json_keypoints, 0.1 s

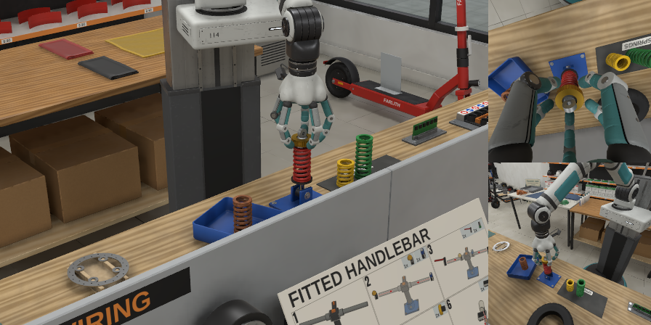R 699 0 168, 0 0 -100, 71 70 0, 57, tips 0 -36 147, 35 -12 146, 21 30 147, -21 29 146, -35 -11 147. Camera 2231 -593 878, -87 26 -42, 30 95 -2
{"arm": {"points": [699.2, -0.3, 288.1, 672.1, -26.9, 168.0, 726.7, 26.9, 168.2], "thumb": [0.0, -36.3, 146.9], "index": [35.1, -11.5, 146.2], "middle": [21.3, 29.7, 146.9], "ring": [-21.2, 29.3, 146.1], "little": [-35.2, -11.2, 146.9]}}

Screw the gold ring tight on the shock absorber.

{"arm": {"points": [699.2, 0.4, 288.1, 686.0, -35.5, 168.0, 712.3, 36.9, 168.1], "index": [34.9, -11.5, 146.3], "middle": [21.1, 29.6, 147.0], "ring": [-21.3, 29.3, 146.1], "little": [-35.1, -11.1, 147.0]}}
